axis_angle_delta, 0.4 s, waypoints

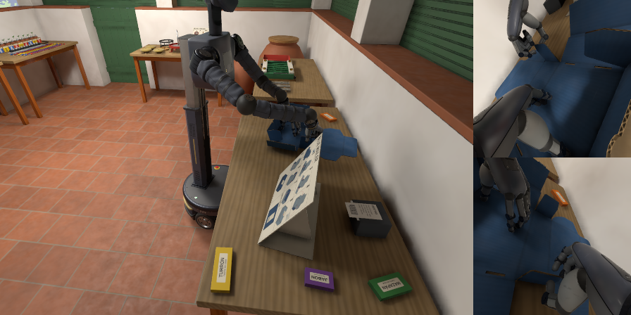R 638 -117 56, 0 0 -100, 35 94 0, 9, tips 17 29 106, 18 63 107, 7 44 72, -10 40 65, -21 39 59. L 500 29 16, 2 -1 -100, -84 55 -2, 94, tips 13 7 124, 21 -103 125, 3 -100 125, -12 -104 122, -28 -103 103. Base. Camera 665 -1380 780, -28 77 -57, 94 34 0

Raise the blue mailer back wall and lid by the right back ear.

right position: 0.2 0.0 -0.4; rotation: -0.17 0.99 0.02 0.2; gripper: 0.0; thumb: 0.1 0.7 -0.2; index: 0.1 -0.8 -0.2; middle: 0.0 0.0 -0.6; ring: 0.0 0.0 -0.5; little: 0.1 0.1 -0.3
left position: -0.2 0.2 -1.1; rotation: 0.27 0.96 -0.08 1.8; gripper: 9.5; thumb: 0.2 0.1 0.0; index: 0.0 0.1 0.0; middle: 0.1 -0.4 0.1; ring: 0.0 0.0 0.0; little: 0.0 0.0 0.0
base: 0.0 0.0 0.1
